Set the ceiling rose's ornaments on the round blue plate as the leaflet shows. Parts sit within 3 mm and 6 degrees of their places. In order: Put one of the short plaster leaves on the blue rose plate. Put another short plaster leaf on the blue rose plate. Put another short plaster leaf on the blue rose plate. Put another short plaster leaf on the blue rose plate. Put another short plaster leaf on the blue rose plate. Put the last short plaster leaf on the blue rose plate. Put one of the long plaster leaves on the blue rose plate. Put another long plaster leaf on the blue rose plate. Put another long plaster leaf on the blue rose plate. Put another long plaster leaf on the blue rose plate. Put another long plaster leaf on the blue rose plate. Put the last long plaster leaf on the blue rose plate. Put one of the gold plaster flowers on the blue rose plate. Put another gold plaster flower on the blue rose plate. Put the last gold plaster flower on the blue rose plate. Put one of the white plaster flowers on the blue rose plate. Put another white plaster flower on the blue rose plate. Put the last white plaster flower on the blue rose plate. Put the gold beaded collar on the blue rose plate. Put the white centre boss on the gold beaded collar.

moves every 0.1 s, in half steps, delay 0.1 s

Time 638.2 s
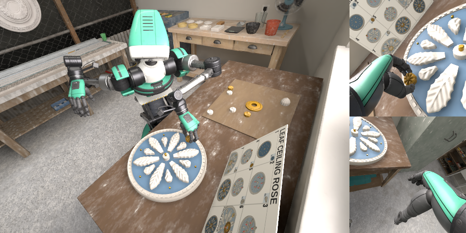C543 R381617404499600503512503401096t515488623i521606624m504607626r488607621l472604602e330618477 L504657377499600500438500579028t514474624i524432625m506431625r490457556l478458551e545608462

L500516500
L500514500
L500510500
L500510500
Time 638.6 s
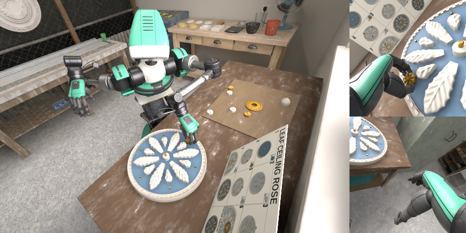C543 R381617404499600503512503401096t515488623i521606624m504607626r488607621l472604602e330618477 L504660377499600500438500579028t514474624i524432625m506431625r490457556l478458551e545609462

hold
hold
Lt502479494i498511497m500511496
Lt501493498i499504499m500504499
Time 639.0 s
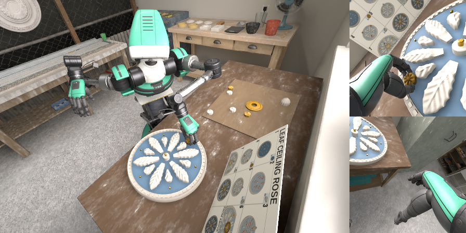C543 R381617405499600503512503401096t515488623i521606624m504607626r488607621l472604602e330618477 L504661377500600499438500579028t514474624i524432625m506431625r490457556l478458551e545610461

Lt500501500i500499500m500499500
Lt500501500i500499500
Lt500501500i500498500m500498500
Lt500501500i500498500m500498500
Lt500506500i500494500m500494500r500501501l500501501
Lt501508500i500494500m500493500r500503503
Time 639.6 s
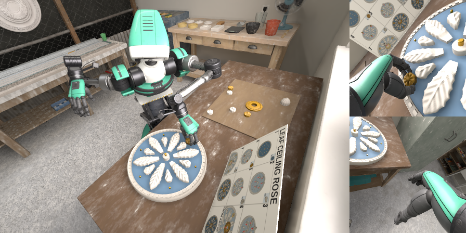C543 R381617404499600503512503401096t515488623i521606624m504607626r488607621l472604602e330618477 L504662377500600500438500579034t514477624i524429626m506428625r490457556l478458551e545610461

Lt501505500i500496500m500496500r500502506l501502505
Lm501500500l501501504
L500496500r500500503l501502504
L500484500r500500502l501501503
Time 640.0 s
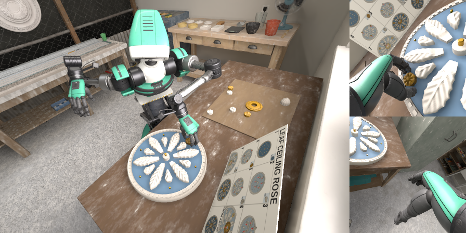C543 R381617404499600503512503401096t515488623i521606624m504607626r488607621l472604602e330618477 L504662377500600500438500579045t515483624i524423626m506422625r490460561l479460555e545610461

L501470502r500500502
L504452502r500500502e499474506
L508442504r500500502l500500501e501470509
L517448508500502500500r500500502l500500501e510476515
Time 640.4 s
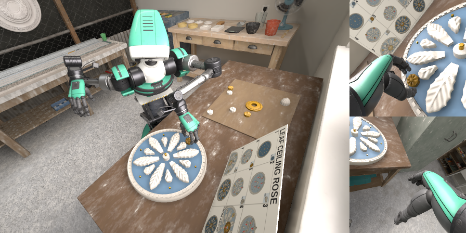C543 R381617404499600503512503401096t515488623i521606624m504607626r488607621l472604602e330618477 L504656377499600500438500579045t515483624i524423626m507423625r490460564l479462558e545607462

L528468513
L529484512500502500500l500499501
L524494510500502500500
L513498505500502500500
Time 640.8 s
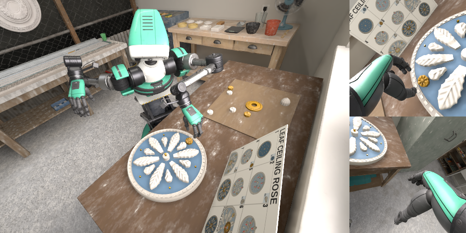C543 R381617404499600503512503401096t515488623i521606624m504607626r488607621l472604602e330618478 L510648380500600499439500580045t515483624i524423626m507423625r490460566l479461559e549604467

hold
hold
hold
B502498500
B507491500
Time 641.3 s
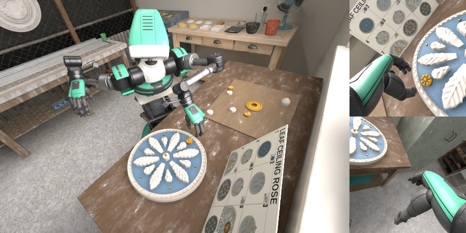C543 R381617404499600503512503401096t515488623i521606624m504607626r488607621l472604602e330618478 L511648380500600499440500580045t515483624i524423626m507423625r490460566l479461560e550604467

B515481500
L497502495 B523472499
B529465499
B533460499
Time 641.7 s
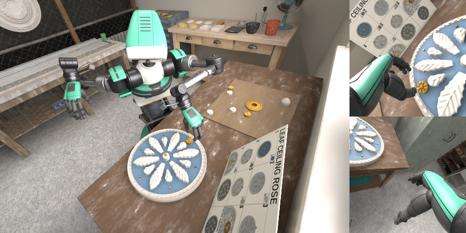C543 R377617397499600502511502401096t515488623i521606624m504607626r488607621l472604602e326618469 L507647372499600499440500580045t515483624i524423626m507423625r490460566l479461560e546604458

B536457499
B536456499
B534458499
B531463499
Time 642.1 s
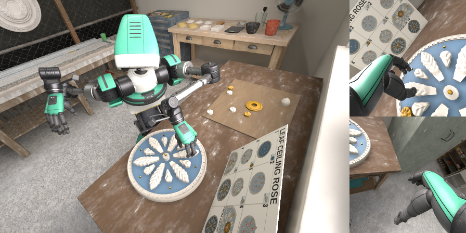C543 R366617372499600503511503401096t515488623i521606624m504607626r488607621l472604602e315618443 L496648347500600500440500580045t515483624i524423626m507423625r490460566l479461560e534604431

B526469499
B518478499
B510488499
hold
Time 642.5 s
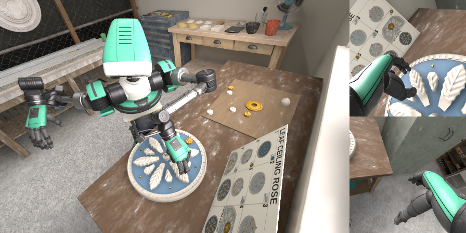C543 R360618358500600503511503401096t515488623i521606624m504607626r488607621l472604602e310618432 L490648333500600500441500580045t515483624i524423626m507423625r490460566l479461560e530604420

hold
hold
hold
hold
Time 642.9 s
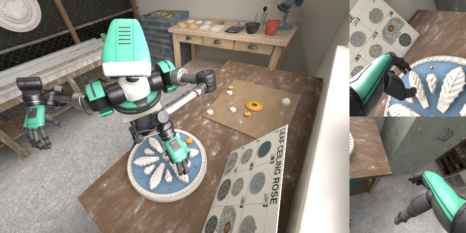C543 R360617358499600502511502401096t515488623i521606624m504607626r488607621l472604602e309618431 L490647333499600499441500580045t515483624i524423626m507423625r490460566l479461560e529604419

hold
hold
L516502509500502500500
L533506516
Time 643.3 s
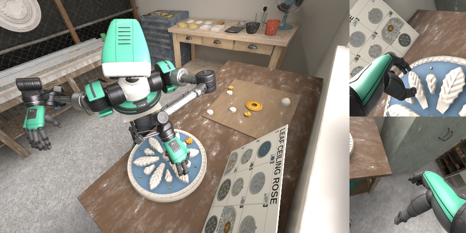C543 R360617358499600503511503401096t515488623i521606624m504607626r488607621l472604602e309618431 L489648332500600499441500580045t515483624i524423626m507423625r490460566l479461560e529604419

L558506529500506500500
L578504541500508500500
L591502552500508500500e561508580
L592500558500508500500e558508589
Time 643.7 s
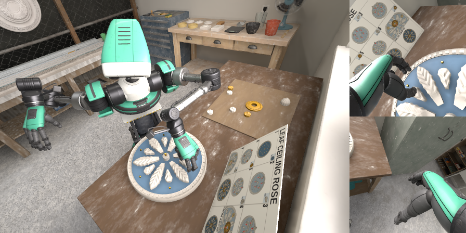C543 R360617358500600503511503401096t515488623i521606624m504607626r488607621l472604602e309618431 L501649338500600499444500583045t515483624i524423626m507423625r490460566l479461560e538606428

L592498561500508500500e551510594
L590498565500510500500e543514596
L587500569502510499500e535516599
L585500573503508501500e528516602
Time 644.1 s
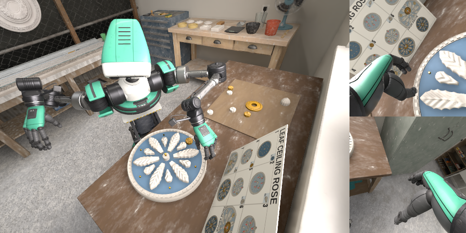C543 R360617358500600503511503401096t515488623i521606624m504607626r488607621l472604602e309618431 L523649353500600499450501587045t515483624i524423626m507423625r490460566l479461560e551610454

L582498575501508502500
L579500577500508500500
L578498580500508500500
L576500584502508499500
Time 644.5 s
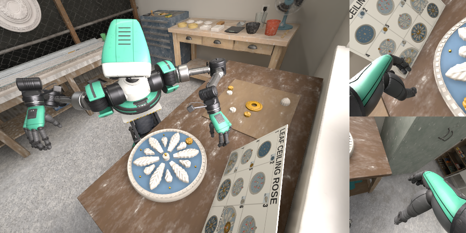C543 R360617358499600503511503401096t515488623i521606624m504607626r488607621l472604602e310618431 L538649368500600499455501589045t515483624i524423626m507423625r490460566l479461560e554613471

L570498586502508499500
L566500588503508501500
L565500589501508502500
L563500593501508502500
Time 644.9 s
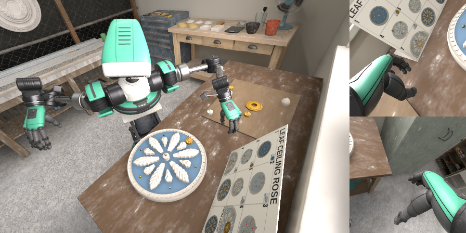C543 R360617358500600503511503401096t515488623i521606624m504607626r488607621l472604602e310618431 L553649386500600499461501592045t515483624i524423626m507423625r490460566l479461560e551618492

L559498595500508500500
L556498597500508500500e461520575
L551500598502508499500e459526568
L550500599502508499500e457526558
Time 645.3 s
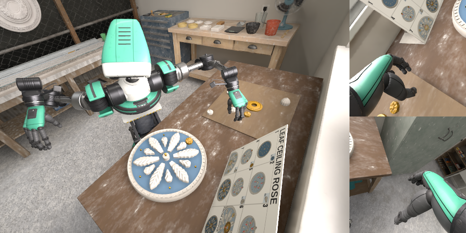C543 R360617358499600503511503401096t515488623i521606624m504607626r488607621l472604602e309618431 L567649409500600499467501594045t515483624i524423626m507423625r490460566l479461560e540623514

L546498601501508502500e456522553
L542500605501508502500e456522546
L538498602502508499500
L534500605502508499500
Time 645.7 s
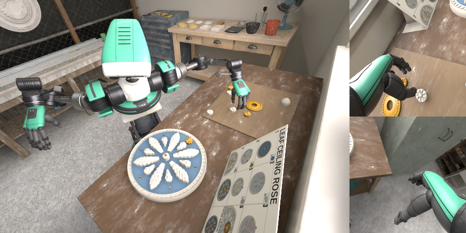C543 R360617358499600503511503401096t515488623i521606624m504607626r488607621l472604602e310618431 L577649431500600499472501596045t515483624i524423626m507423625r490460566l479461560e530628524

L531498607501508502500
L529498608501508502500e463518527
L525500609503508501500e468522521
L520500609503508501500
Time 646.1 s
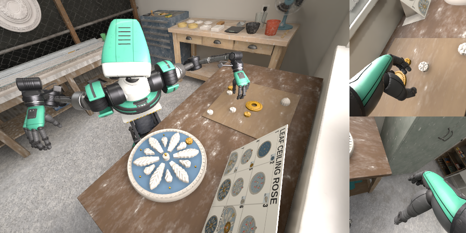C543 R360617358499600503511503401096t515488623i521606624m504607626r488607621l472604602e309617431 L583649454500600499478501598045t515483624i524423626m507423625r490460566l479461560e522632531

L516498610501510502500
L513500609500510500500
L508504605502508499500
L505510600503506501500e476508511
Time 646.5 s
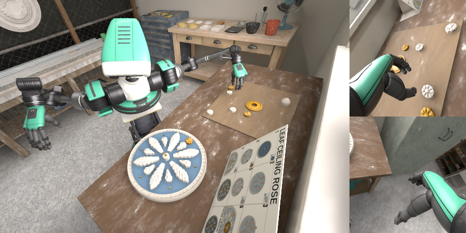C543 R360617358499600503511503401096t515488623i521606624m504607626r488607621l472604602e309617432 L586649475500600499484501599045t515483624i524423626m507423625r490460566l479461560e517634533

L501522581501506502500e483512507
L501532555501506502500
L501534531m500499500
L500528514
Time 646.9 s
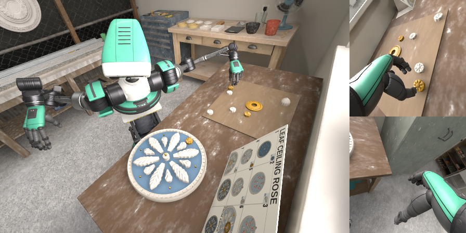C543 R360617358499600503511503401096t515488623i521606624m504607626r488607621l472604602e309618431 L586655493500600499489501599045t515483624i524423626m507423625r490460566l479461560e512636536

L499516506
hold
hold
hold
L500500500
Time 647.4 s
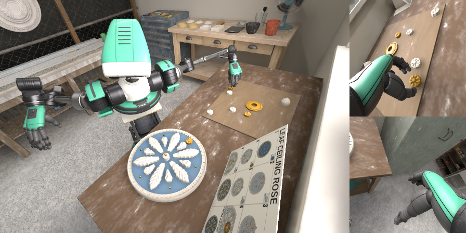C543 R360617358499600503511503401096t515488623i521606624m504607626r488607621l472604602e309618431 L586658495500600500489500599045t515483624i524423626m507423625r490460566l479461560e512637536

hold
L501502497
hold
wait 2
L498510501
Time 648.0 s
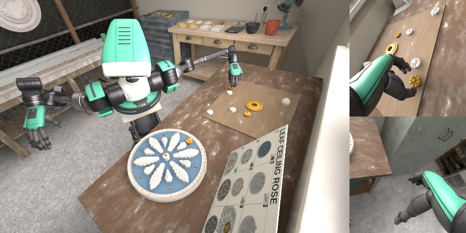C543 R360617358499600503511503401096t515488623i521606624m504607626r488607621l472604602e309618431 L586658494500600500489500599045t515483624i524423626m507423625r490460566l479461560e512637536

L497522499501502497500
L497526499
L500524500
L500520500
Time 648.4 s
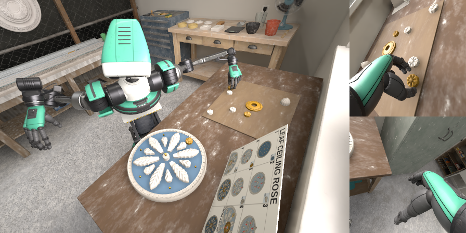C543 R360617358499600503511503401096t515488623i521606624m504607626r488607621l472604602e309618431 L586663494501600500490500600045t515483624i524423626m507422625r490460566l479461560e510638536

L500514500
hold
hold
Lt500497500i500503500m500503500
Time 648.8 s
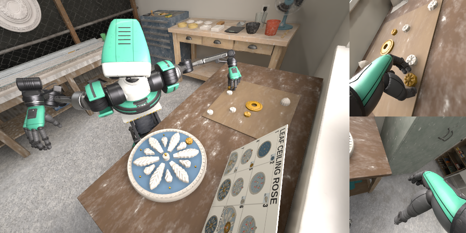C543 R360617358499600503511503401096t515488623i521606624m504607626r488607621l472604602e309618431 L586665494501600500490500599045t515483624i524423626m507422625r490460566l479461560e509639536

Lt500491500i500509500m500509500
Lt500488500i500512500m500512500
Lt500497499i500502499m500502499
Lt501488497i499505498m499504498r500500498l500500498
Lt502477493i498509497m499509496r500500497
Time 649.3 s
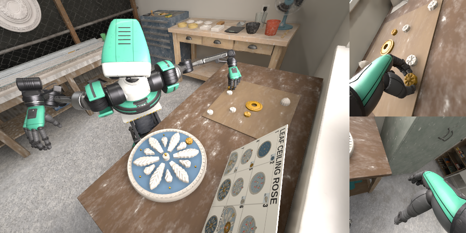C543 R360617358499600503511503401096t515488623i521606624m504607626r488607621l472604602e309618431 L586665494501600500490500599031t515477625i524431626m507430626r490460566l479461560e509639536

Lt503473491i498514496m499513495r500500497l501500497
Lr500500497
Li499515496m500513495r500500497l501499498
Lt502475492m500513496r500500497l500500498
